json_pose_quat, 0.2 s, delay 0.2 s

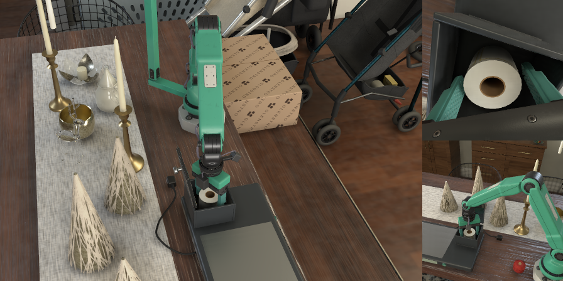R 396 262 87, 0 0 -100, 25 97 0, 78. Camera 1337 771 1264, -66 -36 -66, -50 87 3
{"arm": {"position": [0.396, 0.262, 0.087], "rotation": [0.000, -0.125, -0.992, 0.000], "gripper": 0.078}}

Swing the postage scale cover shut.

{"arm": {"position": [0.396, 0.260, 0.147], "rotation": [-0.011, -0.125, -0.992, -0.007], "gripper": 0.074}}
